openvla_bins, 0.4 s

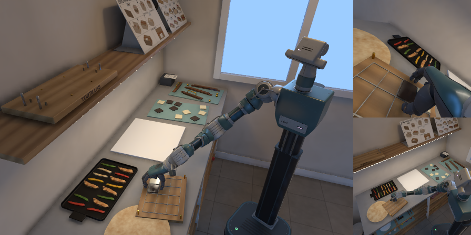R -115 345 1259, -13 89 44, -99 -16 4, 62, tips 15 8 125, 24 85 126, 6 85 126, -10 39 65, -21 39 59. Base. Camera 1009, 3 -84 -53

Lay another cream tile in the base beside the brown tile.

125 117 128 131 130 125 138 127 132 128 128 123 128 128 123 128 128 129 128 128 128 128 128 128 128
